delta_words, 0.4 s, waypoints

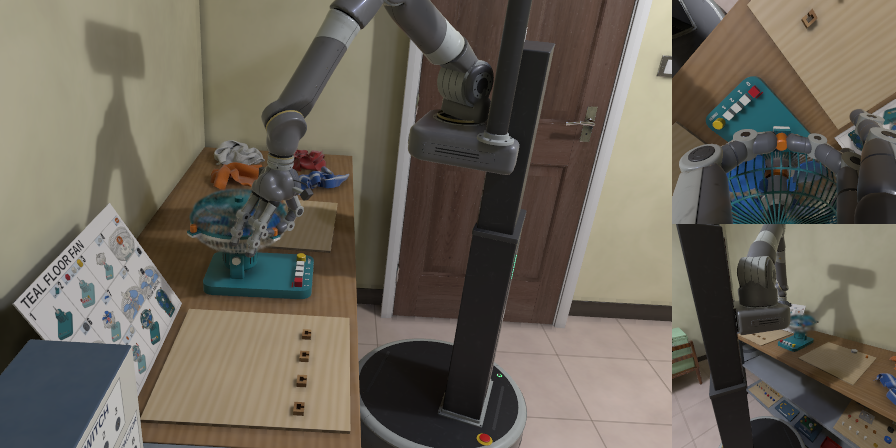R -116 620 1259, -7 100 -1, -68 -5 -73, 9, tips 0 -20 157, 30 95 176, 0 12 158, -30 94 176. Base. Camera 805, 2 42 91, 100 -6 0

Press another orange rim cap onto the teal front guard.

R up 10 away 2 tipaway 0 open 3t500498500i500500500m500502500r500500500 B500500500
